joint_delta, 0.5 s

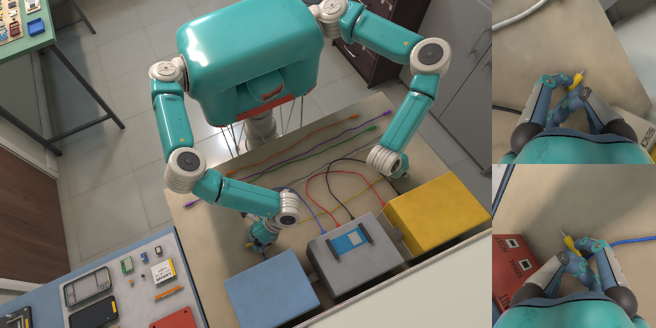R joints 92 29 -102 73 84 -94 -29, 523 -222 19, 1 -57 -82, -3 82 -58, 0, tips 0 24 80, 9 0 122, 0 -5 97, -10 0 121. L joints 88 46 -101 89 82 -95 -22, 482 323 20, -7 57 -82, -10 81 58, 0, tips 0 -24 80, 10 0 121, 0 5 97, -9 0 121. Torso joints 424. Base. Camera 774 -205 1021, -46 6 -89, 36 92 -13

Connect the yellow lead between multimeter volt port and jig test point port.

R507504505506504493500500t500500505i485500491m500493488r515500491 L507504504505505492499500t500500505i485500491m500507488r515500491 B500500500
